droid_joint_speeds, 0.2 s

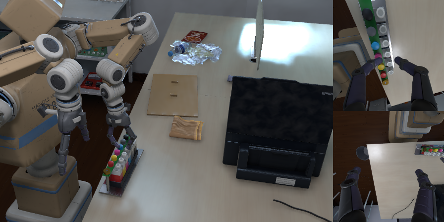R joints 152 36 -112 125 -76 49 86, 280 -250 385, 0 0 -100, 0 100 0, 126, tips 0 -74 146, 0 74 147. L joints 108 4 -114 128 -65 -7 25, 280 107 143, 13 -2 -99, 99 -11 13, 27, tips 0 22 146, 0 -21 146. Torso joints 501. Base. Camera 727 -1037 1094, -20 81 -55, 97 25 2

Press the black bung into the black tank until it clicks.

[-0.01, 0.00, 0.00, 0.00, 0.00, -0.01, 0.01, 0.00, 0.000, 0.000, 0.000, 0.000, 0.000, 0.000, -0.04, 0.81, -0.18, 0.44, 0.24, -0.52, -2.19, 0.79, 0.000, 0.000, 0.000, 0.000, 0.000, 0.000, 0.003, 0.000, 0.000, 0.00]
